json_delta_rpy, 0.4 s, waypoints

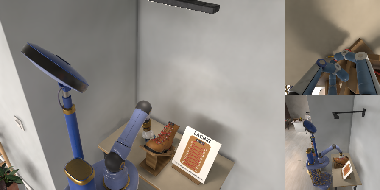R 519 84 826, 1 -23 -97, 13 -96 23, 21, tips 0 27 98, 12 7 133, -12 7 133. Base. Camera -517 -618 2174, 65 50 -57, 62 -79 2

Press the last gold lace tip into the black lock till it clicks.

{"arm": {"position": {"x": -8.1, "y": -5.0, "z": -4.5}, "rotation": {"roll": -4.7, "pitch": -1.5, "yaw": -2.3}, "grip": 0.14, "thumb": {"thumb_x": 0.0, "thumb_y": 0.0, "thumb_z": 0.7}, "index": {"index_x": -0.2, "index_y": -0.2, "index_z": -0.2}, "middle": {"middle_x": 0.2, "middle_y": -0.2, "middle_z": -0.2}}}
